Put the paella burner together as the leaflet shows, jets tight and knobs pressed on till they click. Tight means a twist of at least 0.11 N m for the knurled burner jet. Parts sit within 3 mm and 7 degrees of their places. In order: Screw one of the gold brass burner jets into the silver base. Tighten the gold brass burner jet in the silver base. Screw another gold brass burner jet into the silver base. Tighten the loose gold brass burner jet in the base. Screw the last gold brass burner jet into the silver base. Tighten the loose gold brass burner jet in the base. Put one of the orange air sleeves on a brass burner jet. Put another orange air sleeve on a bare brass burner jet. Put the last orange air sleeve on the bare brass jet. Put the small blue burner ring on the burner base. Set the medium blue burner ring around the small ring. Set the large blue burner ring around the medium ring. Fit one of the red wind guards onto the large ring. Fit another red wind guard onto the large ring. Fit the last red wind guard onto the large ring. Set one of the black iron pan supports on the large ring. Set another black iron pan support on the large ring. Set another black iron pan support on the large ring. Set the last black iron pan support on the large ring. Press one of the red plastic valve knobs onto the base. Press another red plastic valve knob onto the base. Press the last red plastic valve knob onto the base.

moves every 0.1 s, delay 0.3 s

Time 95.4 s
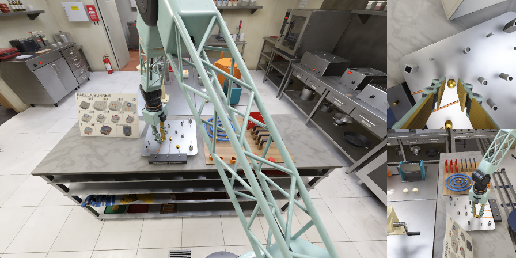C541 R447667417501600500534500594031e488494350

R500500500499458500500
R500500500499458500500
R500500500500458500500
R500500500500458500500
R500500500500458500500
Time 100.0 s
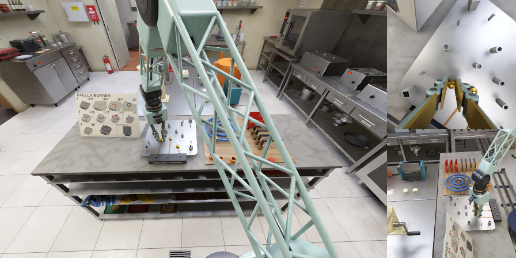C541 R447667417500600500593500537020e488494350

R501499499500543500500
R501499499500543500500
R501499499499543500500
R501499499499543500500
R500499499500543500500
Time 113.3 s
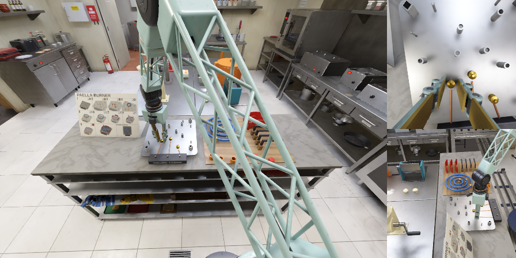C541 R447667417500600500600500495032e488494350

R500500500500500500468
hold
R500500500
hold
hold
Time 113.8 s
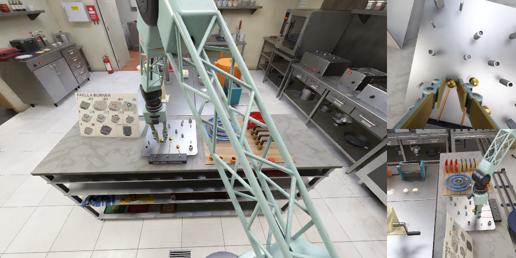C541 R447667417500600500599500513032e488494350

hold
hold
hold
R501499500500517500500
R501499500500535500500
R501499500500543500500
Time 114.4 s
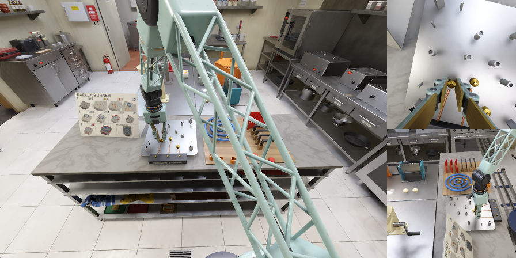C541 R447667417500600500599500513020e488494350

R501499500500543500500
R501499500500543500500
R501499500500544500500
R501499500500543500500
R501499500500543500500
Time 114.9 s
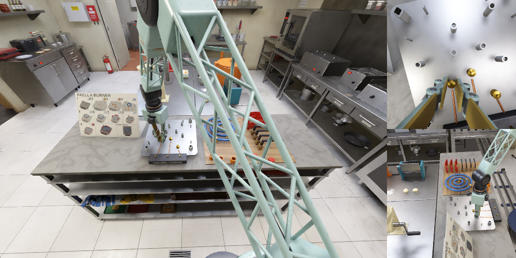C541 R447667417500600500588500453020e488494350

R501499500500543500500
R501499500500543500500
R501499500500543500500
R501499500500543500500
R501499500500543500500
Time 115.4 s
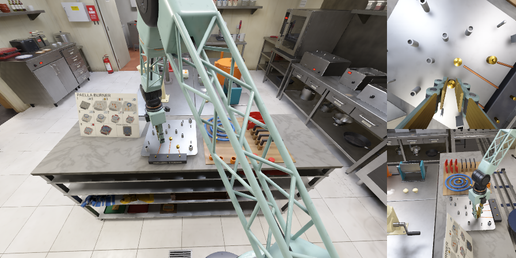C541 R447667417500600500532500405020e488494350

R500499500500543500500
R499499500500542500500
R500499500500541500500
R500499500500532500500
R500499500500517500500
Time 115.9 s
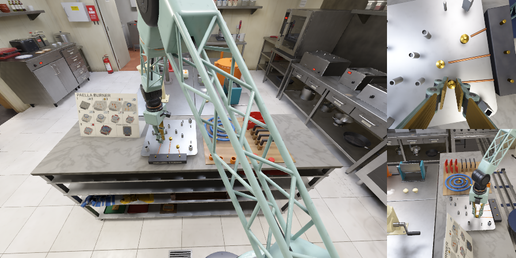C541 R447667417500600500458500409020e488494350

hold
hold
hold
hold
hold
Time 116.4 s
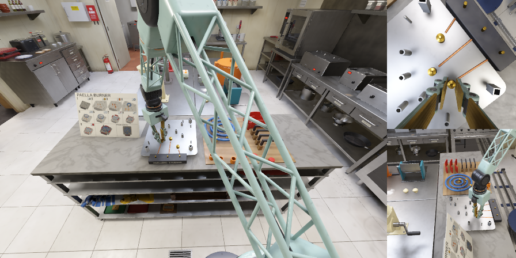C541 R447667417500600499429500429020e488494350

hold
R500498500500500500511
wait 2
R500500500
R500498500
R500487500
R501473500
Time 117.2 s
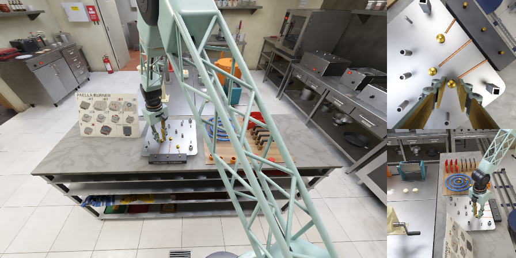C541 R447667417500600499429500429032e488494350

R505461498
R513459495500497500516
R528471489500490500500
R542486484499484499500
R550497480499481499500
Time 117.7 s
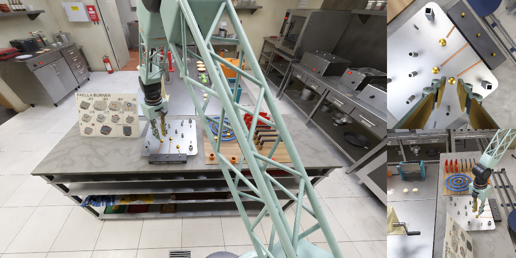C541 R449653416500600500430500429032e493485344

R553499479499480499500
R555499478499480499500
R554499479499480499500
R554499478499480498500
R554499478499480498500
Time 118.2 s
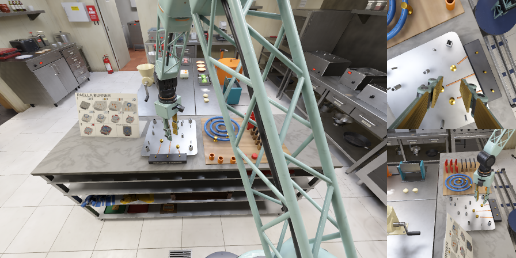C541 R474649407499600501456501410048e508474337

R554500479498480498500
R555500479498480498500
R554499478499480498500
R554500478499480498500
R552502479499481498500
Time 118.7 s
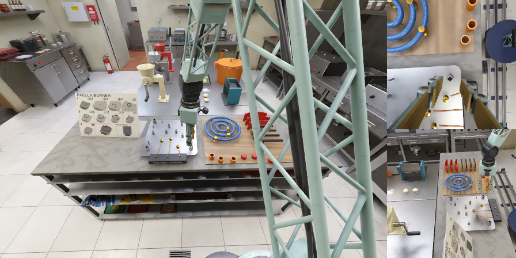C541 R501648396499600501491500400048e524466333

R547507482499482498500
R533517487499488498500
R519526493499494498500
R508528497
R502521499
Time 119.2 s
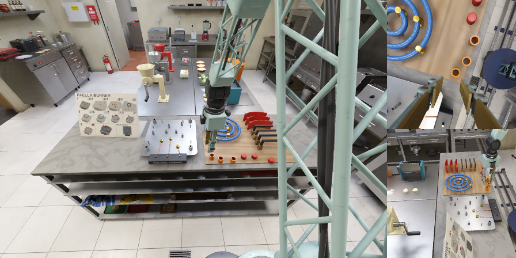C541 R525651387498600501522501402048e537463331

R500511499500500498500
hold
hold
hold
hold
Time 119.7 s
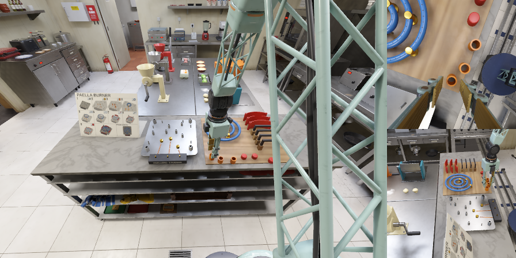C541 R527660386500600500524500403048e536468338

hold
hold
R500501500
hold
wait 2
R500509501
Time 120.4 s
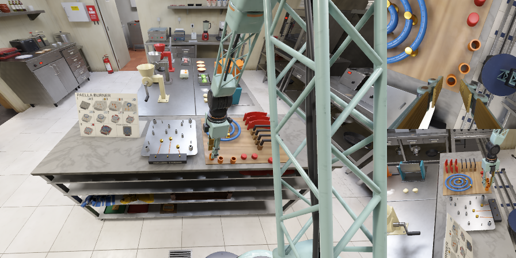C541 R527660386500600500524500403048e536468338

R501518501
R501522501500499501500
R501517500
R500509500
hold
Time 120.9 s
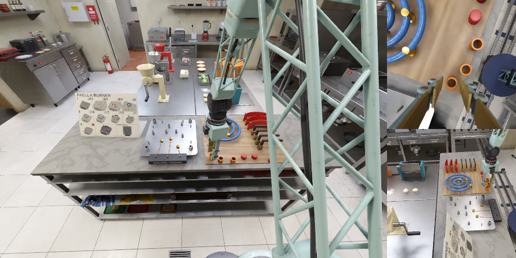C541 R528666386500600499524499403048e535471343

hold
R500500500500500500460
R500500500500500500460
R500500500500500500460
R500500500500500500462
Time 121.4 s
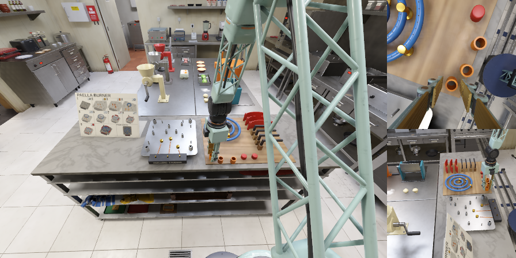C541 R527668386500600500525500403048e535473345

hold
hold
hold
hold
R500487500
R500473500
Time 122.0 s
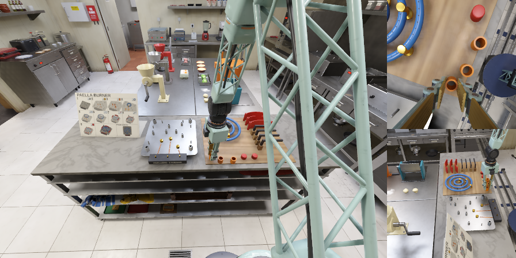C541 R527668386500600500525500403030e535473345

R500455500
R496450503
R482457510
R465472519
R453490526
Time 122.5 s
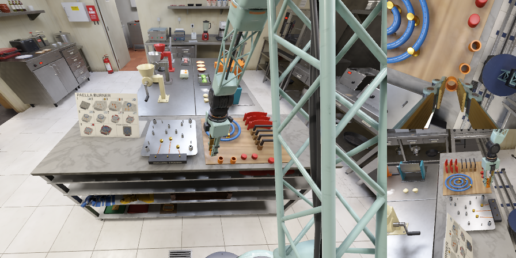C541 R527653386499600501525501403030e537464332

R448498528
R447502529
R446502529
R447502528
R447502529
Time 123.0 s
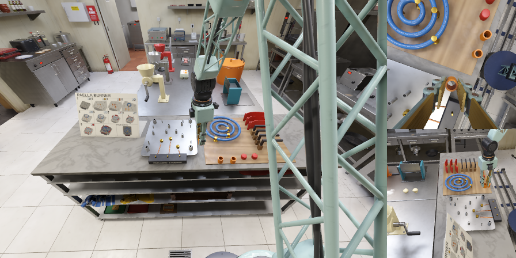C541 R505646398502600499524498403030e525466333

R447502529
R447502529
R448503528
R450506527
R461515521
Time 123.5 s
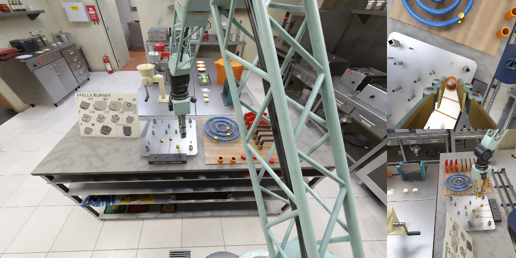C541 R478646412501600498525498403030e511475340

R474524514
R487527507
R496521502
R500511500
R500505500
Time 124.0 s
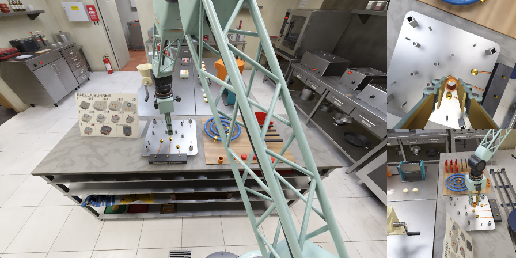C541 R461654421501600498525498403030e499486348

hold
hold
hold
R500502500
R501503500500501499500
R501505500
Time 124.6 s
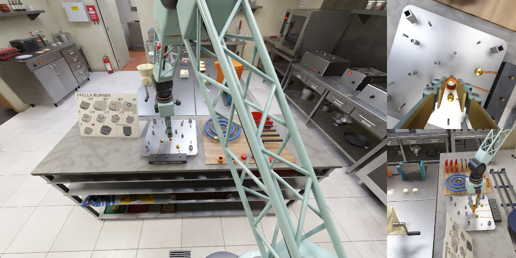C541 R461657422500600500525500403030e499487349

R500505500
R500506500
R500506500
R500506500
R500506500
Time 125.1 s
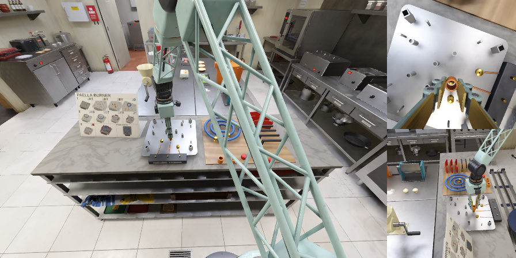C541 R461659422501600500524499403030e498489350

R500506500
R500506500
R500506500
R500506500
R500504500
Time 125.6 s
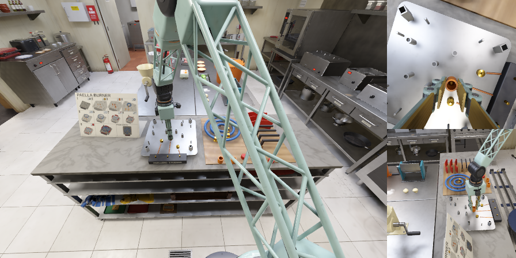C541 R461663422501600500524499403030e498490352

R500503500
R500503500
R500503500
R500500500
hold
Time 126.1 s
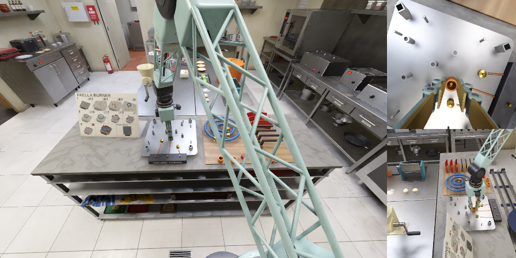C541 R461665422501600500524500403030e497492353

hold
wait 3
R500500500500500500512
hold
hold
hold
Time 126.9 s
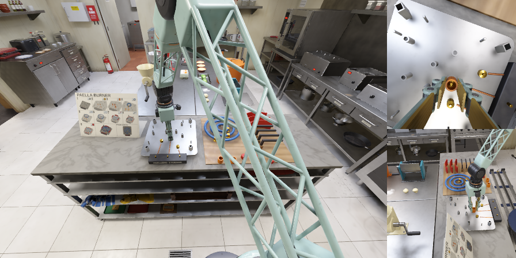C541 R461665422501600500524500403030e497492353

hold
R500493500
R500481500
R505468497500496500500
R514460492500491500506
R528468485500482500500
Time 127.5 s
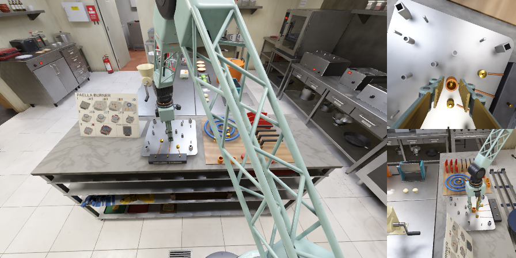C541 R461663422501600500524500403042e498490351

R540483479500474500500
R548497474499468500500
R551500472499467499500
R551499472499467499500
R551499472499467498500
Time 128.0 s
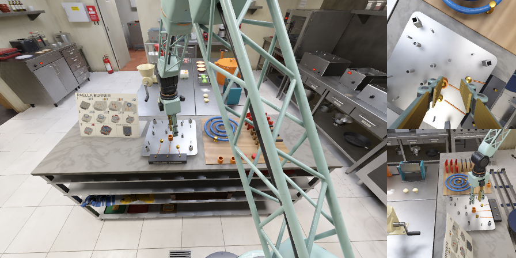C541 R474649415500600501551501414048e510476341

R552499472498467498500
R551499472498467498500
R550499473498468498500
R551500472499467498500
R551500473499467498500
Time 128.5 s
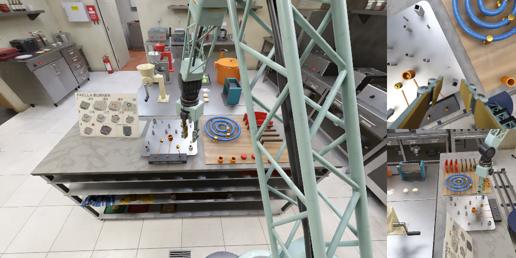C541 R500649401499600501590502457048e524467335

R551500473499468498500
R549501474499468498500
R546503475499468497500
R537512480499474497500
R524523487498486498500
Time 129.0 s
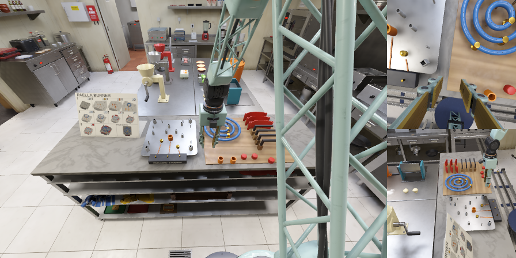C541 R526649388498600502599502514048e539461328

R511528494498495498500
R504525499
R500514499
R500506500
R500501500
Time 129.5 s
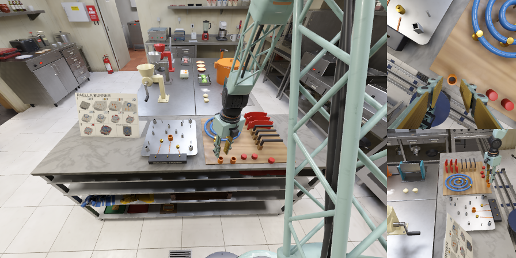C541 R539658380499600500590501544048e545465335

hold
hold
R500506500
R501515500
R501521501
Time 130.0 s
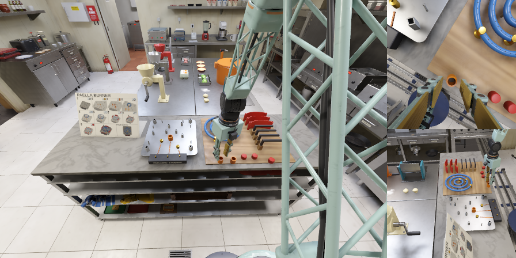C541 R539660380500600500590500544048e544466337

R501519500501500500500
R500512500
hold
R500501500
R500500500500500500460
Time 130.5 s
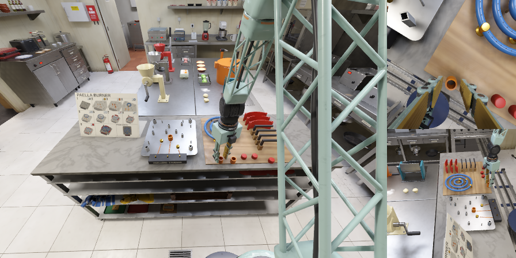C541 R540668380500600500590500544048e543471344

R500500500500500500460
R500500500500500500460
R500500500500500500460
R500500500500500500466
hold
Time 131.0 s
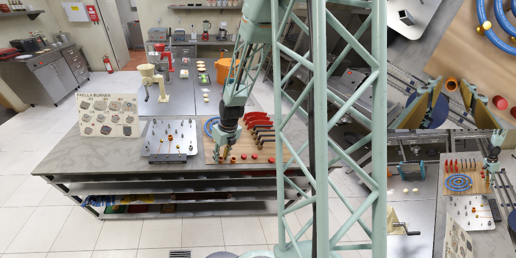C541 R540668380500600500590500544040e543471344

hold
hold
R500488500
R498475501
R491461503
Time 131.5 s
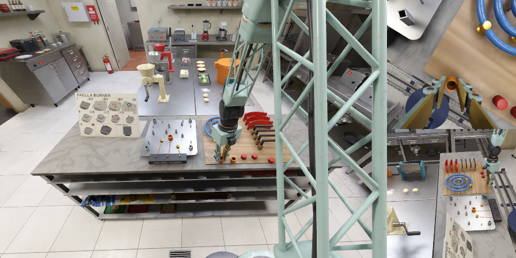C541 R540668380500600500590500544030e543471344

R481459507
R466468512
R454480517
R447490521
R446491520
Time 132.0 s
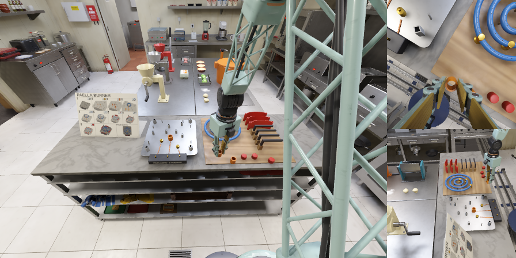C541 R532652383501600501590499543030e540462330

R446491520
R446491520
R445491520
R446491520
R446492520
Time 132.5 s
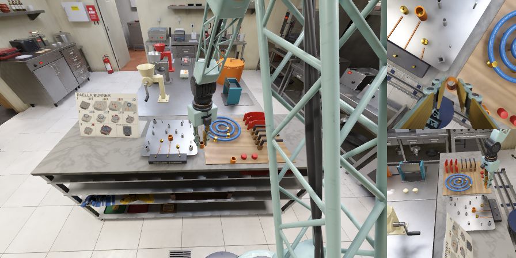C541 R506646393502600500590498544030e525464330

R448493520
R456503517
R466516513
R481529507
R492533503
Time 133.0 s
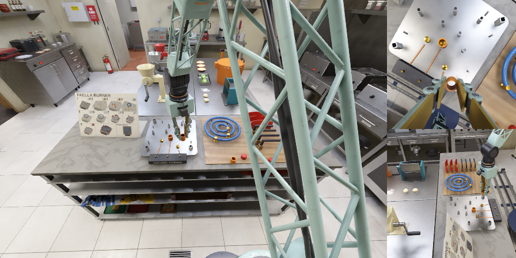C541 R480643403502600500590498544030e512469333

R499530500
R500522500
R501511500
R501504500
hold
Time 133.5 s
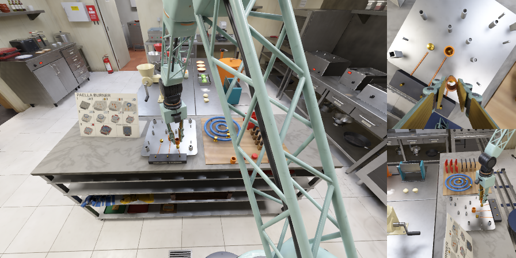C541 R475657404500600500590500544030e506477341

hold
hold
R500502499
R499503499499500500500
R499505499
R500505500
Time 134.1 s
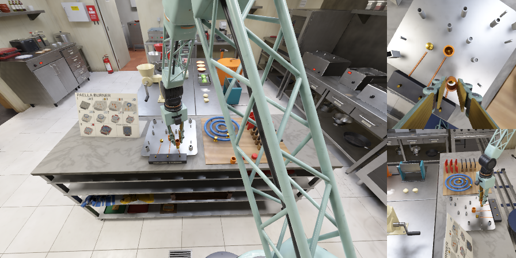C541 R475658404500600500590500544030e506478341

R500506500
R500506500
R500506500
R500506500
R500506500
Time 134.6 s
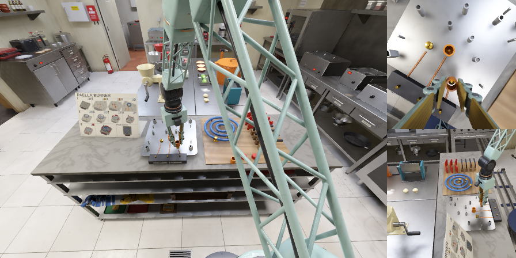C541 R475661404500600499590500544030e505480343

R500506500
R500506500
R500506500
R500505500
R500503500
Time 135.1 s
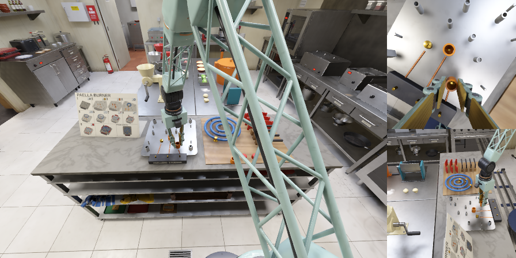C541 R475664404500600499590500544030e504481345

R500500500
hold
hold
hold
hold
hold
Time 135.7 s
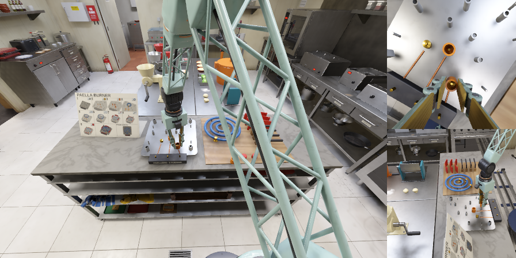C541 R475665404500600500590500544030e504482346

R500500500500500500512
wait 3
R500499500
R500491500
R501479500
R504465499
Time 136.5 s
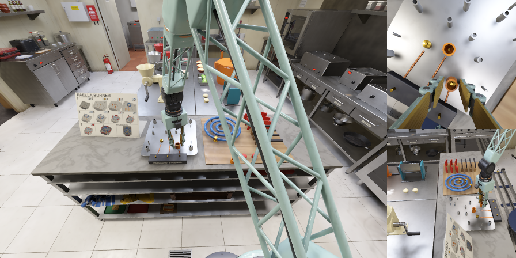C541 R475665404500600500590500544042e504482346

R509457498500500500506
R523466493500499500500
R540483488500498500500
R550498485499498500500
R553502484
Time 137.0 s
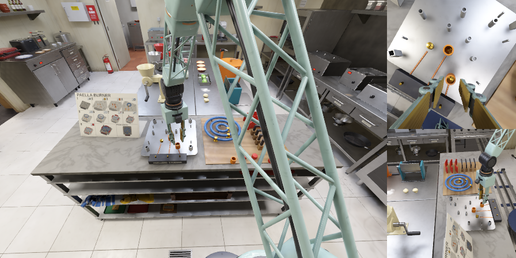C541 R477650404500600501590500544044e511472336

R552503484499498499500
R553504484
R553504484499498498500
R553503484499498498500
R552504484499498498500
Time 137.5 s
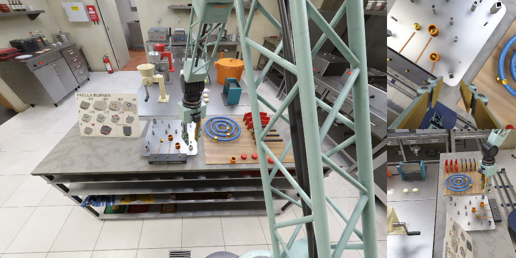C541 R502649396499600500588501547048e526466333

R552504484499498498500
R553503483
R553503484500498498500
R553504483
R552505484499498498500
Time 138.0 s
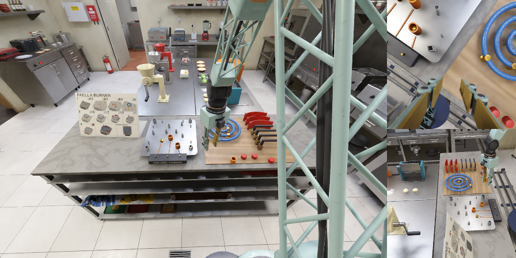C541 R529650388498600500587501550048e541462331

R544510487
R535518490499499497500
R520522494
R508520497
R502512499
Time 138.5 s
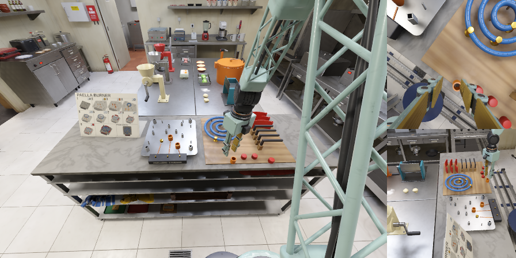C541 R554654381498600500585502552048e556462332

hold
hold
hold
R500509500500499500500
R500518500
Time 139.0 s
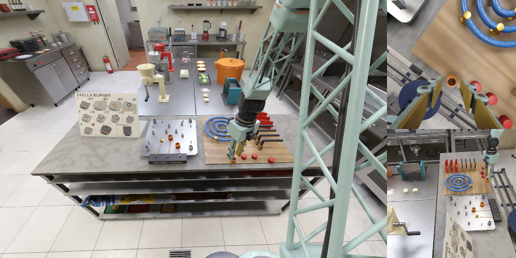C541 R558660380500600500585500553048e556466337

R500522500
R500517500501500500500
R500509500
hold
hold
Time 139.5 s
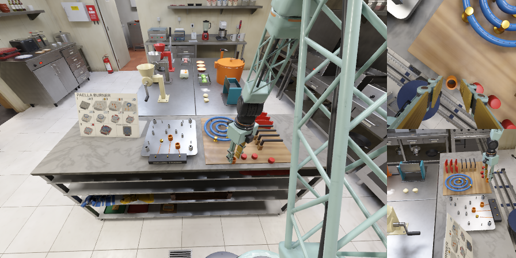C541 R558667379500600499585500553048e557471343

R500500500500500500460
R500500500500500500460
R500500500500500500460
hold
R500500500500500500463
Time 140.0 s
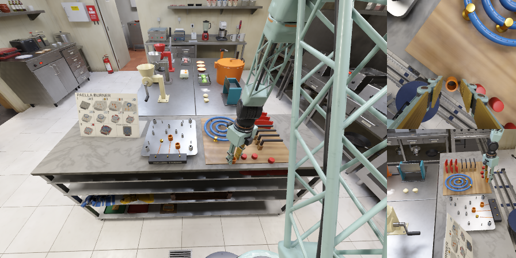C541 R558668380500600500585500553048e557471344

hold
hold
hold
R500488500
R500475500
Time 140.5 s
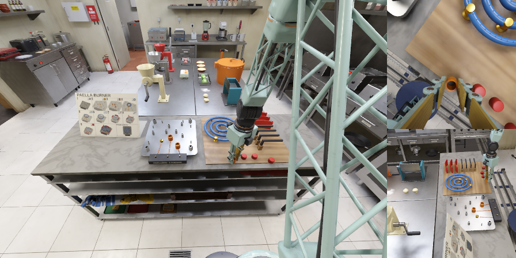C541 R558668380500600500585500553030e557471344

R499458500
R495452502
R480459507
R463473512
R451488517
